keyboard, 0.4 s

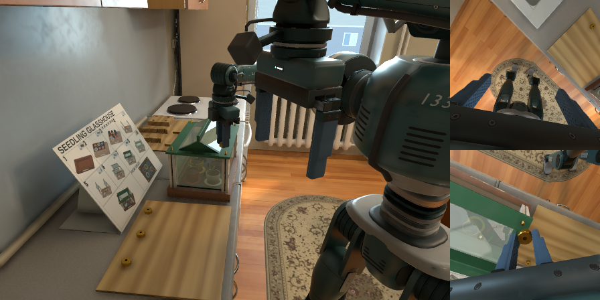R 2 373 856, 1 100 0, 50 0 -87, 24. L 86 166 364, 0 100 0, -42 0 91, 110. Base. Camera 596, 1 42 91, 100 -2 0

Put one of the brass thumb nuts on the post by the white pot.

R> d5 f5 w3 x24
